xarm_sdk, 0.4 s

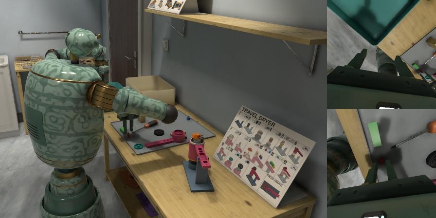R 343 -79 53, 0 0 -100, 96 -27 0, 25. L 439 301 210, 0 0 -100, 19 -98 0, 80. Base. Camera -628 -1230 792, 68 63 -38, 68 -73 3
right.set_servo_cartesian([342.5, -79.5, 52.6, 179.9, -0.2, 74.1])
right.set_gripper_position(193)
left.set_servo_cartesian([439.5, 301.4, 210.1, 179.9, 0.0, 10.7])
left.set_gripper_position(618)
base.move(0.0, 0.0, 0.0)

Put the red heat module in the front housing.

right.set_servo_cartesian([344.1, -79.9, 26.9, 179.7, -0.2, 71.9])
left.set_servo_cartesian([439.3, 301.2, 210.2, 179.9, -0.1, 10.7])
